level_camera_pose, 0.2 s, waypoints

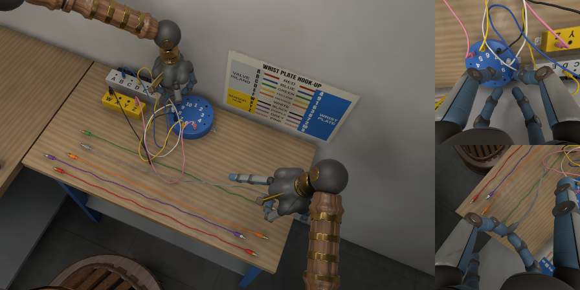R 198 1027 352, -30 95 14, 40 -1 92, 7, tips 0 -13 161, 127 0 172, 0 14 163, -121 0 176. L -96 1097 765, 4 100 0, -97 4 -25, 39, tips 0 30 179, 28 0 179, 0 -28 179, -28 0 179. Base. Camera 1243, 4 89 45, 100 -5 0
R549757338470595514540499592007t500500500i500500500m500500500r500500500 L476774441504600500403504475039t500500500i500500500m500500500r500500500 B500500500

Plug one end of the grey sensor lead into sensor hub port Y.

R547744340460590518539500592000t500506495i502500499m500487489 L474766437508600501401508490051t500507500i509500500m500491500r491500500
